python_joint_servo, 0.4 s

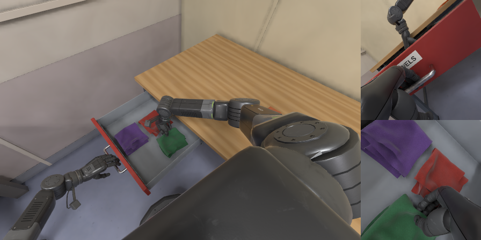R joints 40 35 -65 78 48 -67 30, 432 -216 691, -47 -7 -88, 87 15 -47, 0, tips 17 44 122, 21 60 126, 4 58 125, -13 52 122, -28 55 109. L joints 29 27 -54 57 119 -51 -104, 424 92 672, 6 -42 -91, -13 90 -42, 56, tips 15 -11 124, 21 -82 126, 4 -82 125, -13 -83 122, -28 -85 109. Torso joints 333. Base. Head -34 54. Camera 59 -41 1414, 47 -33 -82, -56 -83 1
right.servo_j([0.703, 0.618, -1.129, 1.358, 0.841, -1.164, 0.524])
right.gripper.move(0.000)
right.move_thumb(0.017, 0.044, 0.122)
right.move_index(0.021, 0.060, 0.126)
right.move_middle(0.004, 0.058, 0.125)
right.move_ring(-0.013, 0.052, 0.122)
right.move_little(-0.028, 0.055, 0.109)
left.servo_j([0.513, 0.479, -0.936, 0.997, 2.083, -0.898, -1.816])
left.gripper.move(0.056)
left.move_thumb(0.015, -0.011, 0.124)
left.move_index(0.021, -0.082, 0.126)
left.move_middle(0.004, -0.082, 0.125)
left.move_ring(-0.013, -0.083, 0.122)
left.move_little(-0.028, -0.085, 0.109)
torso.move(0.333)
base.move(0.000, 0.000, 0.000)
head.move(-0.600, 0.950)

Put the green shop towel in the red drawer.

right.servo_j([0.687, 0.635, -1.120, 1.392, 0.794, -1.110, 0.552])
right.gripper.move(0.011)
right.move_thumb(0.015, 0.033, 0.124)
right.move_index(0.021, 0.060, 0.125)
right.move_middle(0.004, 0.061, 0.125)
right.move_ring(-0.013, 0.061, 0.122)
right.move_little(-0.028, 0.062, 0.109)
left.move_ring(-0.013, -0.082, 0.122)
